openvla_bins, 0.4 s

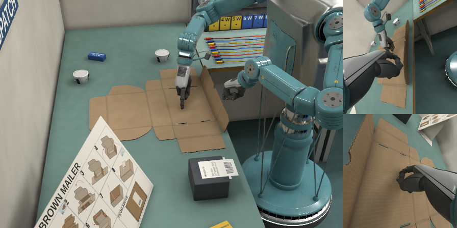R 56 -77 1738, 10 67 74, -38 71 -60, 0, tips 33 78 94, 29 112 121, 6 40 64. L 231 -32 1521, 5 83 55, 67 38 -64, 0, tips 33 -78 94, 28 -110 121, 5 -41 64. Base. Camera 1753, -1 -81 -59

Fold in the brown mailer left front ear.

128 128 128 128 128 128 0 128 128 128 128 127 128 128 128 128 145 183 138 127 125 124 0 128 128 128 128 128 128 128 128 128 128 128 128
